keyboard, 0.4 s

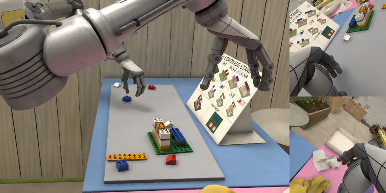R 191 186 617, 0 100 0, 100 0 8, 104, tips 9 -10 133, 25 112 135, 7 113 135, -11 113 131. L -46 446 1303, 0 100 0, -87 0 50, 42, tips 14 -22 134, 26 -80 136, 7 -80 135, -11 -44 71. Base. Camera 538, 1 34 94, 100 -2 0

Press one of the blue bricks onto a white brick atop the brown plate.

L> a26 f21 w78 e9
